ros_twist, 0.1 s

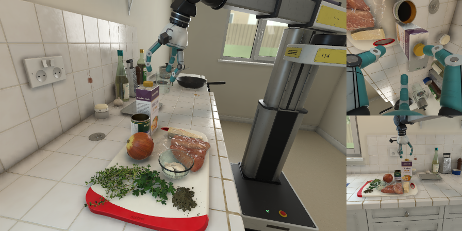R 527 -753 1184, -12 -28 -95, -60 -75 29, 79, tips 0 -48 146, 42 24 147, -41 24 147. Camera 1113 -636 1282, -91 -11 -40, -15 99 7

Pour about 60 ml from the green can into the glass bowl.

twist: {linear: {x: 0.120, y: -0.115, z: 0.009}, angular: {x: -0.29, y: -0.37, z: -1.46}}
gripper: {position: 0.079}
thumb: {thumb_x: 0.000, thumb_y: 0.000, thumb_z: 0.000}
index: {index_x: 0.000, index_y: 0.000, index_z: 0.000}
middle: {middle_x: 0.000, middle_y: 0.000, middle_z: 0.000}
